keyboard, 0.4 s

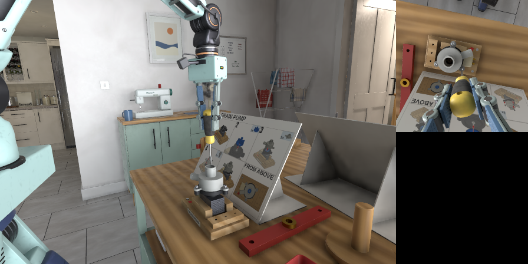R 27 103 638, 0 100 0, -79 0 61, 30. Base. Camera 374, -1 20 98, 100 4 0

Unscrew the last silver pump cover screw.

> w3 e51 x9
